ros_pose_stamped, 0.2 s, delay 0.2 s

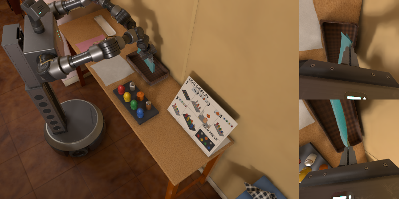R 711 -138 184, 30 6 -95, 93 21 30, 2. L 666 61 183, 30 7 -95, 93 20 31, 2. Camera 376 -1348 1486, 15 56 -82, 97 -25 1
right_pose: {position: {x: 0.7109, y: -0.1381, z: 0.1839}, orientation: {x: 0.616, y: 0.773, z: 0.119, w: 0.097}}
right_gripper: {position: 0.0023}
left_pose: {position: {x: 0.6660, y: 0.0611, z: 0.1831}, orientation: {x: 0.619, y: 0.769, z: 0.124, w: 0.097}}
left_gripper: {position: 0.0023}

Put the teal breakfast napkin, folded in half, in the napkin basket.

right_pose: {position: {x: 0.7627, y: -0.1213, z: 0.1796}, orientation: {x: 0.575, y: 0.792, z: 0.167, w: 0.120}}
right_gripper: {position: 0.0055}
left_pose: {position: {x: 0.6989, y: 0.0729, z: 0.1780}, orientation: {x: 0.575, y: 0.791, z: 0.170, w: 0.120}}
left_gripper: {position: 0.0054}
